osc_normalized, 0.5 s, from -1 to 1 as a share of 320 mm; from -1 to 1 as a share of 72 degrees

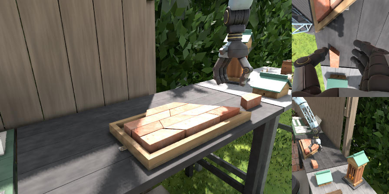R 190 -517 143, -3 6 -100, 65 -76 -7, 73, tips 0 -49 176, 30 47 178, 0 47 178, -30 47 178. Base. Camera 471 365 363, 13 -94 -33, -99 -13 -4

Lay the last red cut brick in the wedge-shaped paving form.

[-0.305, -0.129, -0.101, -0.032, -0.027, 0.001, 0.03, 0.000, 0.000, 0.000, 0.000, 0.000, 0.000, 0.000, 0.000, 0.000, 0.000, 0.000, 0.000, 0.000, 0.000, 0.000]
